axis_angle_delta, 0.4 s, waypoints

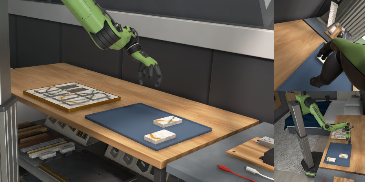R 351 -551 128, -5 -7 -100, -51 -85 9, 62, tips 15 8 124, 24 85 126, 6 86 125, -10 40 66. Base. Camera -1217 -527 518, 96 2 -26, 3 -100 5

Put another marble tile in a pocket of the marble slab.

position: -0.1 0.1 0.0; rotation: 0.75 -0.66 0.10 0.2; thumb: 0.0 0.0 0.0; index: 0.0 0.0 0.0; middle: 0.0 0.0 0.0; ring: 0.0 0.1 -0.1
base: 0.0 0.0 -11.3
